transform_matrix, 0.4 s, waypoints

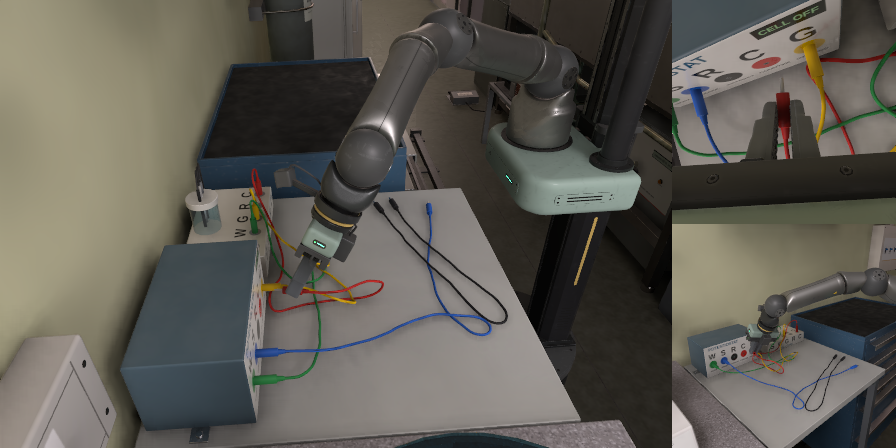R 627 521 80, 48 11 -87, -21 -95 -23, 10. Camera 589 1093 587, -4 -82 -57, -100 7 -3
matrix: 0.854 -0.211 0.476 0.627 -0.296 -0.949 0.109 0.521 0.428 -0.234 -0.873 0.080; gripper: 0.010

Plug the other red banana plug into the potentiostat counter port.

matrix: 0.885 -0.008 0.466 0.641 -0.126 -0.966 0.224 0.528 0.448 -0.257 -0.856 0.059; gripper: 0.000
